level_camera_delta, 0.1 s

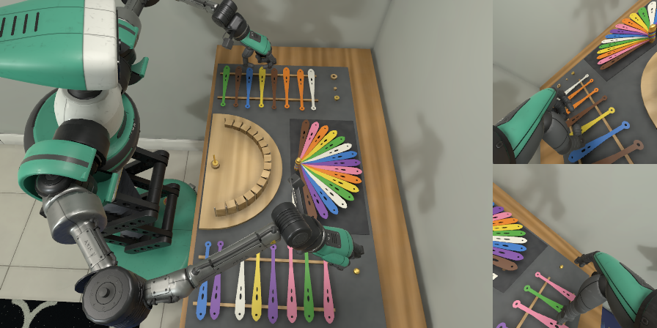R 178 788 252, -1 100 0, 100 1 -1, 96, tips 15 -12 123, 23 106 124, 6 106 125, -10 40 66, -21 39 60. L 36 839 894, 0 100 0, -100 0 8, 15, tips 17 -25 106, 17 -68 108, 7 -43 74, -10 -40 66, -22 -39 60. Base. Camera 1768, -1 85 53, 100 1 0

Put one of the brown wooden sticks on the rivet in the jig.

R495496500500500499500t500500500i500500500m500500500r500500500l500500500 L495497500500500499501t500500500i500500500m500500499r500500500l500500500 B465502500
